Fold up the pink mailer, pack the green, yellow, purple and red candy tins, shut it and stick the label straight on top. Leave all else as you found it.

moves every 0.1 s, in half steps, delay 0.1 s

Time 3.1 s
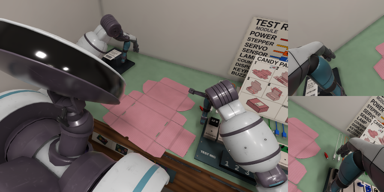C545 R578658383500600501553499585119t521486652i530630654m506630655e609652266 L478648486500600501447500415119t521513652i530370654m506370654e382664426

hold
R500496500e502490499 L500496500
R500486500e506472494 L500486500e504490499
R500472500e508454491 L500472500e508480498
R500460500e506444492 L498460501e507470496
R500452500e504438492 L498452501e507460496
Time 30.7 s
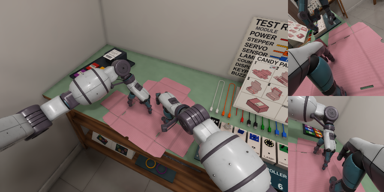C545 R518657379486593535477463590038t522518643i522598645m509554593e589629239 L496682407500600501409500542069t522503653i521382654m509446590e389644353

R444500466506536493500
R441506462507536495500
R439520452507536497500
R444538442509532501500
R454560436510522505500e436570426
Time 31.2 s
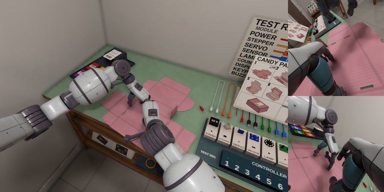C545 R503657367500590544507456590038t522518643i522598645m509554593e570653231 L496682407500600501409500542069t522503653i521382654m509446591e389644353

R467576440510512505500e452548411
R476588449508506505500e458536411
R485592465504504505500e463526426
R494590485e471518451
R500570500e481510473
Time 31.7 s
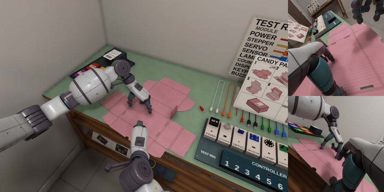C545 R495676353500586551518450585038t522518643i522598645m509554593e559662210 L496682407500600501409500542069t522503653i521382654m509446591e389644353

R502540506e491504488
Re497502499
R502506506500500500500
hold
R502504506
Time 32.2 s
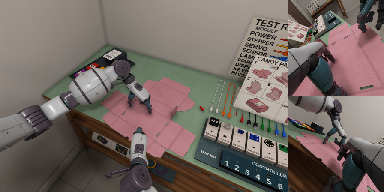C545 R495683353500586551518450585038t522518643i522598645m509554593e558663209 L496682407500600501409500542069t522503653i521382654m509446591e389644353

hold
hold
R502502506
R502500506
hold
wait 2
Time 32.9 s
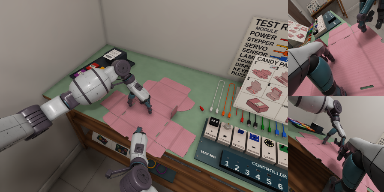C545 R495682353500586551518450585038t522518643i522598645m509554593e558663209 L496682407500600501409500542069t522503653i521382654m509446591e389644353

R496520519498504501500
R495534532497506499500
R507524540497504499500e490508530
R522504541e512494532
R524480534496500501500e520488531
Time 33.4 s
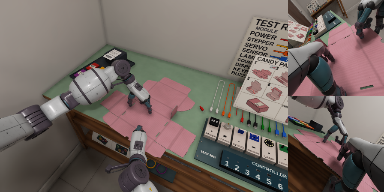C545 R497686360502586550520450584038t522518643i522598645m509554593e556665215 L496682407500600501409500542069t522503653i521382654m509446591e389644353

R518460525494500502500e522484535
R518446530490500502500e529478549
R523444538486498503500e535472564
R534448549484498504500t499503499e534468568
R540460555486498503500e531468565
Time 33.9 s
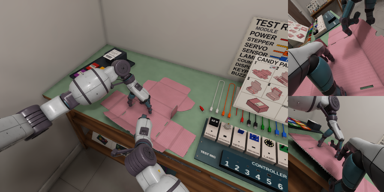C545 R502672367500591543520458589041t524515644i522598645m509554593e563659228 L496682407500600501409500542069t522503653i521382654m509446591e389644353

R544476560t498504499e525472555
R545490562t498504499e518478542 L496548500
R546506560t498504499e512484532
R542520555t497505498e507488523
R527522537
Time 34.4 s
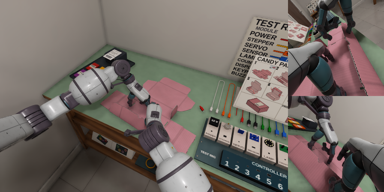C545 R512671380499592539520462590038t523518643i522598645m509554593e567654239 L496682407500600501409500542069t521503653i520382654m509446591e389644353

hold
Rt497503499
R506510511
R503508507
R489500487t497502499
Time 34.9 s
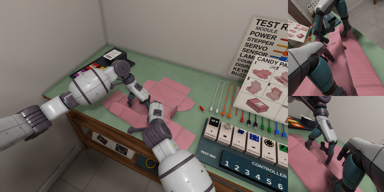C545 R513671381499592539520462590037t523519643i522599645m509554593e567654239 L496682407500600501409500542069t521503652i520382654m509446591e389644353

R471494464
R460502451t498500500e491514469
R460514445t499497504i500501503e492516462
R483520438501498497500t499493509i499505508e504508443
R509522433503494497500t500492511i499504509e522490423
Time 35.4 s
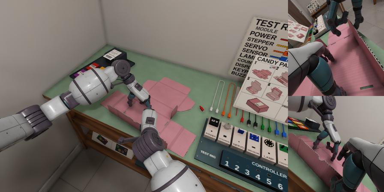C545 R505671367500592540519461590040t520517646i522601648m509554593e566657229 L496682407500600501409500542069t522503653i521382654m509446591e389644353

R531518441507484495500t500497506i499503506e549464415
R546514457510474492500t502499503e566442419 L498546501
R554510473511468489500t504499501e573426432
R555506488512466491500e573418451
R557500515507466495500t500499500e572412488
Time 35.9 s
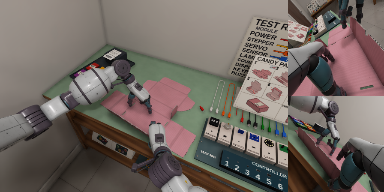C545 R516672355497587549495451587047t523512654i521604654m509554593e583641210 L496682407500600501409500542069t522503653i521382654m509446591e389644353

R554494542500466500500
R542490561499468503500e557420553
R524494568499468503500e541436568
R501492570499468503500t498501500e530444580 L496548500
R481486569499470503500e523446590
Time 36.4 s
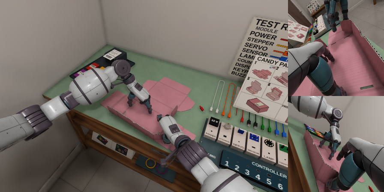C545 R522670368483587547469450581048t522511653i521604654m509554593e595623223 L496682407500600501409500542069t522504652i521382654m509446591e389644353

R462488557499472503500e516450588
R448490543499476503500e512450583
R438496528498478501500
R434504512498478501500t499502499
R435512499498480501500
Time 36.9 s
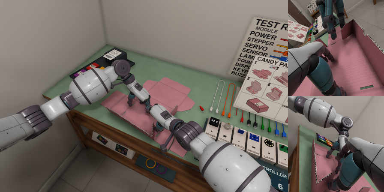C545 R507667376473587541451450572048t520511653i521604654m509554593e598611244 L496682407500600501409500542069t522503652i521382654m509446591e389644353

R443520490498482501500t501503500
R462518491499488503500
hold
R500506504498498501500t502500500
Rt502500500
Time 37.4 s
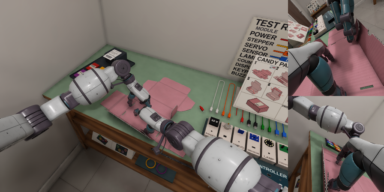C545 R498670373469587539445450567045t520514653i521604654m509554593e598607250 L496682407500600501409500542069t522503652i521382654m509446591e389644353

Rt502499500
hold
hold
Rt501498500
R512502510500504500500
